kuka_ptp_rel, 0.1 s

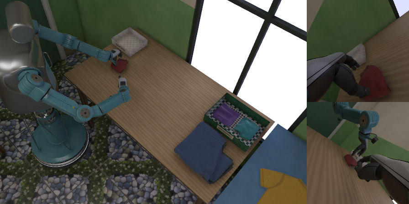R joints 50 31 -51 64 113 -52 -78, 556 -113 72, 12 42 -90, 24 87 44, 0, tips 33 78 94, 29 110 122, 6 40 64. L joints 55 3 -60 70 -7 -101 92, 589 111 88, 14 14 -98, -68 -71 -20, 70, tips 15 -4 124, 21 -89 125, 4 -89 125. Torso joints 321. Base. Camera 304 -1265 1538, 22 53 -82, 94 -35 3

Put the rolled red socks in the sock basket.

L: PTP_REL {A1 -0.33, A2 -0.27, A3 -0.53, A4 -0.24, A5 -0.66, A6 0.07, A7 0.57}
L: GRIP(71.5)
L: SET_index({index_x 0.1, index_y -1.0, index_z 0.1})
